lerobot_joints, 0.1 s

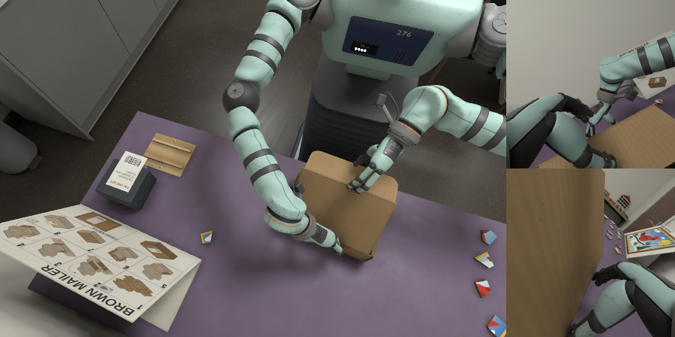R joints 82 30 -64 60 123 -72 -25, 591 -5 73, -5 0 -100, 14 99 0, 81, tips 13 -11 103, 17 90 104, 3 90 105. L joints 84 54 -67 138 59 -96 139, 455 20 215, 28 -42 -86, -95 1 -31, 62, tips 13 -2 104, 18 -76 105, 4 -76 105. Torso joints 212. Base. Camera 768 -76 850, -36 -19 -91, -34 94 -6
{"right_j1.pos": 81.7, "right_j2.pos": 29.9, "right_j3.pos": -64.3, "right_j4.pos": 59.7, "right_j5.pos": 123.3, "right_j6.pos": -71.6, "right_j7.pos": -24.6, "right_grip.pos": 100, "right_thumb_x.pos": 12.5, "right_thumb_y.pos": -10.9, "right_thumb_z.pos": 103.1, "right_index_x.pos": 17.5, "right_index_y.pos": 89.6, "right_index_z.pos": 104.0, "right_middle_x.pos": 3.2, "right_middle_y.pos": 89.6, "right_middle_z.pos": 105.5, "left_j1.pos": 84.0, "left_j2.pos": 54.3, "left_j3.pos": -66.9, "left_j4.pos": 138.1, "left_j5.pos": 58.5, "left_j6.pos": -95.7, "left_j7.pos": 138.7, "left_grip.pos": 77, "left_thumb_x.pos": 12.8, "left_thumb_y.pos": -2.1, "left_thumb_z.pos": 104.4, "left_index_x.pos": 17.9, "left_index_y.pos": -76.5, "left_index_z.pos": 105.5, "left_middle_x.pos": 3.7, "left_middle_y.pos": -76.4, "left_middle_z.pos": 105.2, "t1.pos": 211.6, "forward.pos": 0.0, "left.pos": 0.0, "turn_left.pos": 0.0}

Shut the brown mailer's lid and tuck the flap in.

{"right_j1.pos": 81.7, "right_j2.pos": 29.7, "right_j3.pos": -64.2, "right_j4.pos": 59.4, "right_j5.pos": 123.4, "right_j6.pos": -71.7, "right_j7.pos": -24.7, "right_grip.pos": 100, "right_thumb_x.pos": 13.0, "right_thumb_y.pos": -10.9, "right_thumb_z.pos": 103.2, "right_index_x.pos": 17.4, "right_index_y.pos": 89.6, "right_index_z.pos": 104.2, "right_middle_x.pos": 3.3, "right_middle_y.pos": 89.0, "right_middle_z.pos": 105.3, "left_j1.pos": 80.8, "left_j2.pos": 52.9, "left_j3.pos": -68.9, "left_j4.pos": 139.0, "left_j5.pos": 51.3, "left_j6.pos": -97.3, "left_j7.pos": 139.8, "left_grip.pos": 77, "left_thumb_x.pos": 12.9, "left_thumb_y.pos": -1.5, "left_thumb_z.pos": 104.1, "left_index_x.pos": 17.8, "left_index_y.pos": -76.8, "left_index_z.pos": 105.3, "left_middle_x.pos": 3.7, "left_middle_y.pos": -76.5, "left_middle_z.pos": 105.2, "t1.pos": 211.6, "forward.pos": 0.0, "left.pos": 0.0, "turn_left.pos": 0.0}
